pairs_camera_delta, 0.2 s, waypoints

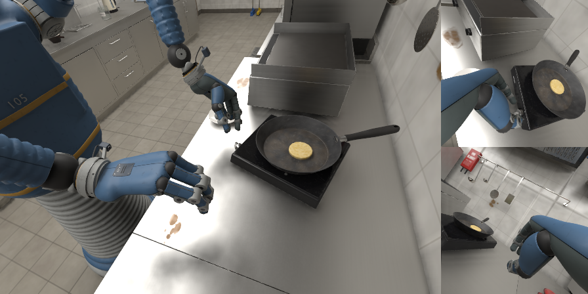R -61 121 538, 69 53 49, 72 -44 -53, 30, tips 26 46 198, 37 102 199, 8 103 199, -22 104 194. L 44 -83 809, 29 96 -3, -63 17 -76, 21, tips 26 -42 198, 28 -108 199, 11 -70 120, -18 -65 106. Camera 640, -10 -69 -72

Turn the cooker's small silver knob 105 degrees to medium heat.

R: position x=+0 y=+0 z=+0 rotation rx=+0.0 ry=+0.0 rz=+0.1 grip=-1 thumb thumb_x=+0 thumb_y=+0 thumb_z=+0 middle middle_x=+0 middle_y=+0 middle_z=+0 ring ring_x=+0 ring_y=+0 ring_z=+0 | L: position x=-11 y=+19 z=+17 rotation rx=-9.1 ry=-9.3 rz=-2.4 grip=-1 thumb thumb_x=+0 thumb_y=+0 thumb_z=+0 index index_x=+0 index_y=+0 index_z=+0 middle middle_x=+0 middle_y=+0 middle_z=+0 ring ring_x=+0 ring_y=+0 ring_z=+0
